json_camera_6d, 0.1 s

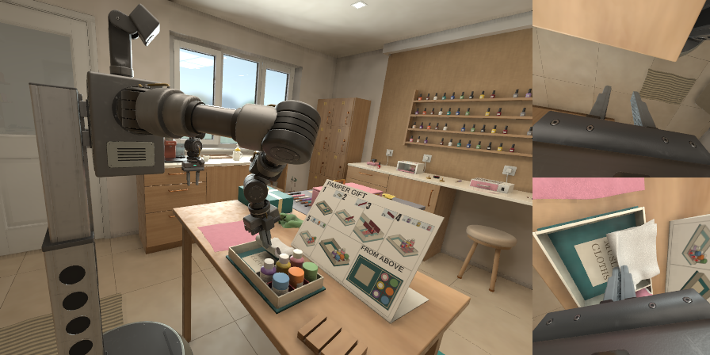R 2 220 798, 17 91 38, 80 -35 48, 3. L -410 32 1330, -8 97 22, -82 6 -57, 36. Base. Camera 466, 8 -97 -22
{"right": {"position": [0.002, 0.220, 0.798], "rotation": [-0.574, -0.226, 0.787, 0.801, -0.353, 0.484], "gripper": 0.003}, "left": {"position": [-0.410, 0.032, 1.330], "rotation": [0.569, 0.229, -0.790, -0.818, 0.063, -0.571], "gripper": 0.036}, "base": [0.000, 0.000, 0.000]}

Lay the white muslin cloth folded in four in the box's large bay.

{"right": {"position": [-0.009, 0.233, 0.792], "rotation": [-0.574, -0.232, 0.785, 0.789, -0.413, 0.455], "gripper": 0.000}, "left": {"position": [-0.410, 0.032, 1.330], "rotation": [0.570, 0.229, -0.789, -0.818, 0.064, -0.572], "gripper": 0.036}, "base": [0.000, 0.000, 0.000]}
